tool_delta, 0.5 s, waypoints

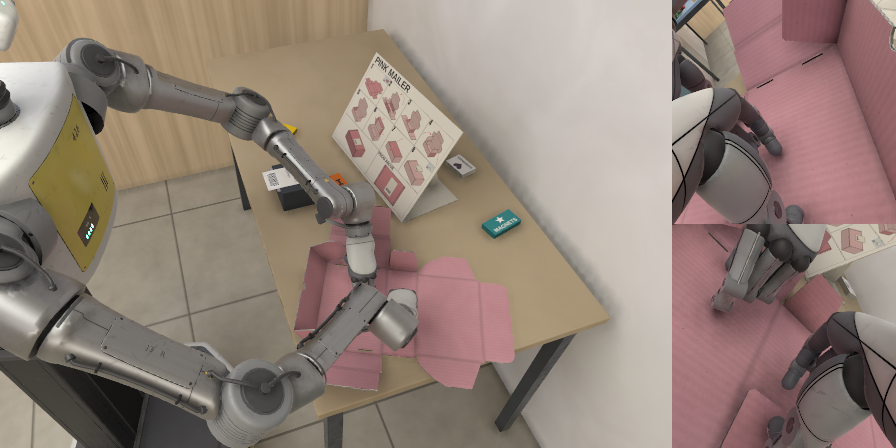R 151 1067 624, 18 98 6, 15 -9 98, 17, tips 16 25 122, 18 71 124, 7 47 80, -11 43 71. L 51 1075 726, 0 100 -1, -18 1 98, 34, tips 14 -16 124, 16 -85 126, 7 -47 80, -11 -43 72. Base. Camera 1884, 0 75 66, 100 0 0

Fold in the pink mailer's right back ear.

R495487483501499499493t501506500i500501500m500501500r499500500 L501501518498501499510t500502502i497483502m500500500r500500500 B500500500
